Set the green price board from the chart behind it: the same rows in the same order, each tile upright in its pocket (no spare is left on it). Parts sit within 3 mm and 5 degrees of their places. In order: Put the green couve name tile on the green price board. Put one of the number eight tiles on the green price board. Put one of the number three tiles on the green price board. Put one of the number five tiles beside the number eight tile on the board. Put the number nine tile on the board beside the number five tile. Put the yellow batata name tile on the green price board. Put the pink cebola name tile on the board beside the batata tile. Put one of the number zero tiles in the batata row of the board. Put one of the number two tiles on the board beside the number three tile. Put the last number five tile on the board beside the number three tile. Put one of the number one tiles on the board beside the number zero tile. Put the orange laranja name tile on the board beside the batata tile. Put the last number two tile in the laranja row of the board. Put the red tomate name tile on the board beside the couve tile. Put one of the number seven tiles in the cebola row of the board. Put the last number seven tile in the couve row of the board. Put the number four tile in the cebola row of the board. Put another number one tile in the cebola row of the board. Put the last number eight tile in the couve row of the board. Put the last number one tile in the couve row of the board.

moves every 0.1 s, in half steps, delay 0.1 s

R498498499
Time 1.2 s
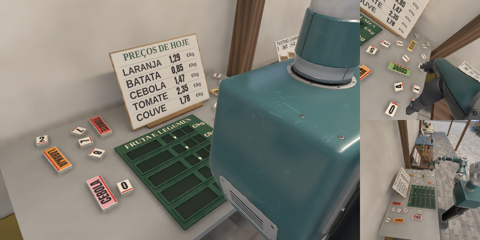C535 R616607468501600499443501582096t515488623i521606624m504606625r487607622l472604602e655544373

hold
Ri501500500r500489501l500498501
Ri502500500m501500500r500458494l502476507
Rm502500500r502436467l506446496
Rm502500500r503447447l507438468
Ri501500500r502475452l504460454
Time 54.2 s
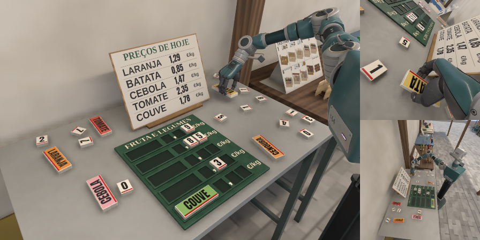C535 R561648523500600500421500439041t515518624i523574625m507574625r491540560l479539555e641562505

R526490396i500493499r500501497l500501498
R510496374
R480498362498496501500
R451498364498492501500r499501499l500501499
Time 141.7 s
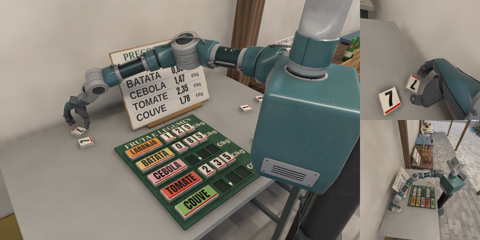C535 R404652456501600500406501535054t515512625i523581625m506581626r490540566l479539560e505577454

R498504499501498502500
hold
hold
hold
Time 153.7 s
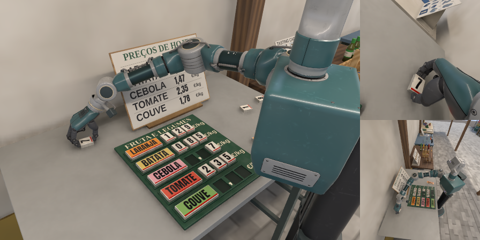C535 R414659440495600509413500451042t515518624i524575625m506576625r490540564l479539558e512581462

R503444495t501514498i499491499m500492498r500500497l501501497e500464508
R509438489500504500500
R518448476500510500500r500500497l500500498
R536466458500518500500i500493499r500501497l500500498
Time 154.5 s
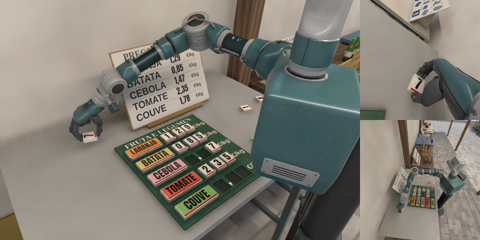C535 R425646427497599510405500470041t515518624i524574625m507575625r490541558l479540553e516563467

R568498419500540500500t501513498i499494499r500501499l500501499e501536504
R584500402500548500500l500501499e486528488
R594498389501554502500r500501499e465520467
R597500385500556500500t501512498r500501499l500501499e451520446
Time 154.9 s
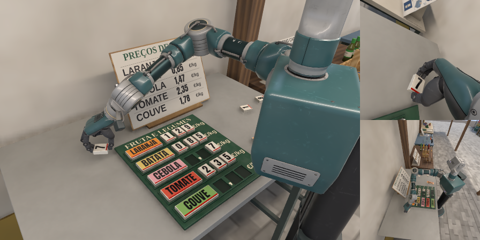C535 R440646410500599510400500500041t515518624i524575625m507575625r490542557l478541552e514569465

R596500388499556498500m500494499e442526430
R595504392499556498500e437530414
R586504403501548498500
R572500418501540498500e452520416
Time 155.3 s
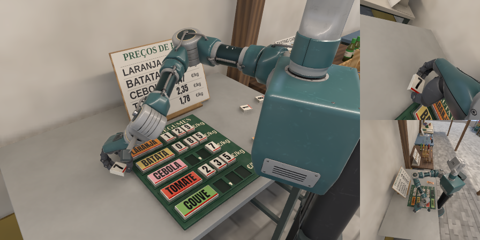C535 R460645388503600509408499538042t515518624i524575625m507575625r490542556l478542551e502575449

R553500440501528498500e466508435
R535502463501518498500
R519502480501510498500t500512498r499501500
hold
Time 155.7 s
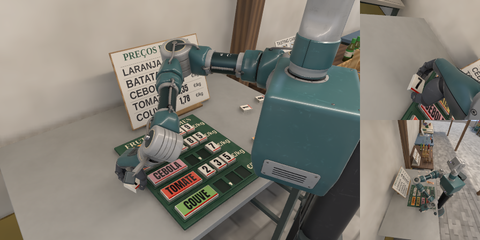C535 R469645378505600508416500554042t515518624i524575625m507575625r490542556l478542551e497577439

hold
hold
hold
R501500498 B496498497
B487494491
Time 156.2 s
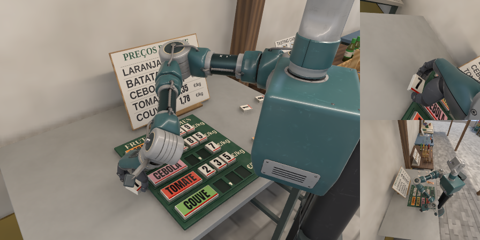C535 R470645377506599509416500555042t515518624i524575625m507575626r489543556l478542551e497577439

B474489482
B462485473
B452482465
B444479459
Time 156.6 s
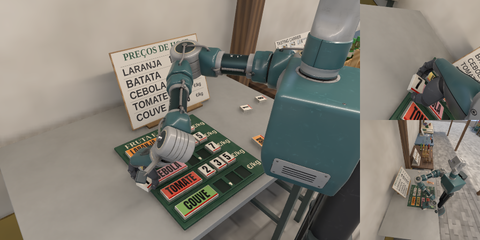C535 R483645383507599508420500559042t515518624i524575625m507575626r489543556l478542551e518577443

B439477456
B437476455
B438476455
B442478457
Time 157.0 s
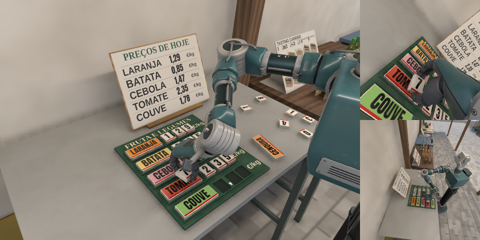C535 R513645392507599507428500569042t514518624i524575625m507575626r489543556l478542551e556577447

B447480461
B455483467
B465486474
Rt502511498i499495499 B477491483
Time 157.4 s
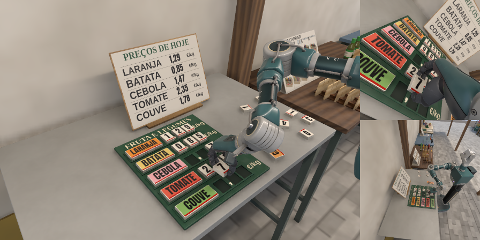C535 R539645396508599507436500577042t514518624i524575625m507575626r489543556l478542551e585577447

B489495492
hold
Rt501513498i500494499m499494498
Rt500514498i500493499m499493498
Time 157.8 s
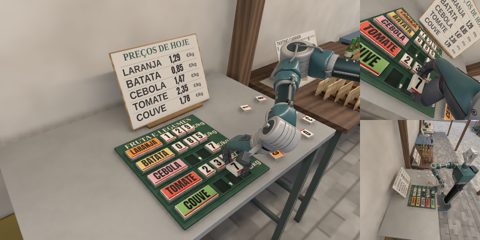C535 R544645397508599506437500578042t516518624i523575625m507575625r489543556l478542551e589577447

Rt500515498
hold
hold
Rt501514497m500494498
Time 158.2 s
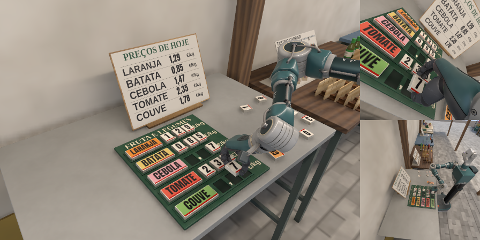C535 R544645397508599506437500578041t515518625i524575625m506574625r489543556l478542551e589577447

Rt500513498i499494499
Rt500512498
hold
R501504498t501513498
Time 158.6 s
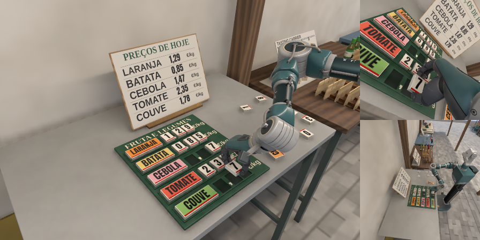C535 R544645397508599506437500578042t515518624i523575625m506575625r489543556l478542551e589577447

R501514498
R501522498
R500526500
R500524500
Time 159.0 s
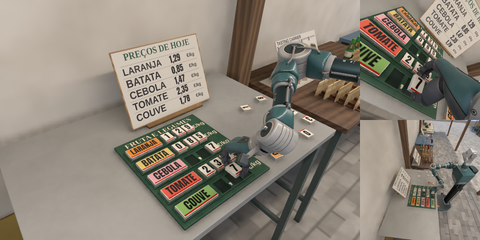C535 R545649397508599506437500578041t515518624i523575625m506575625r489543556l478542551e589579447

hold
R501504498
hold
hold
R501504498
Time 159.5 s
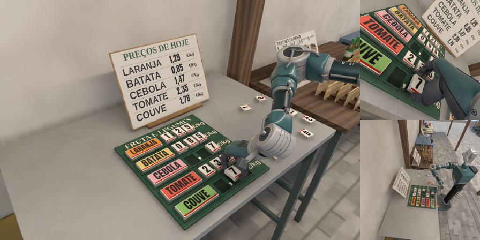C535 R544651397508599506437500578041t515518624i523575625m506575625r489543556l478542551e590580447

R503508497
R503512497
R503514497t500510499i500495500m500495499
R501512498t500503500i500498500m500498500
